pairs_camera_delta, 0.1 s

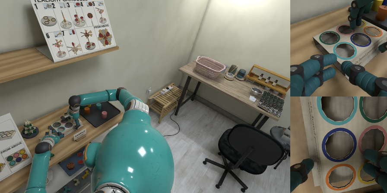R -492 180 1243, -34 64 69, -71 -66 27, 72, tips 0 -45 146, 12 44 147, -12 44 147. L -547 228 1131, -20 -14 97, 98 5 20, 6, tips 0 12 145, 12 -11 147, -12 -11 147. Base. Camera 1807, 17 -78 -60

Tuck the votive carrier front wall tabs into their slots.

R: position x=-1 y=-1 z=+1 rotation rx=-0.5 ry=+0.2 rz=-0.5 grip=+9 thumb thumb_x=+0 thumb_y=-4 thumb_z=+0 index index_x=+0 index_y=+5 index_z=+0 middle middle_x=+0 middle_y=+4 middle_z=+0 | L: position x=+0 y=+0 z=+0 grip=+1 thumb thumb_x=+0 thumb_y=+0 thumb_z=+0 index index_x=+0 index_y=+0 index_z=+1 middle middle_x=+0 middle_y=-1 middle_z=+0 | base forward=+0 left=+0 turn_left=+0.0
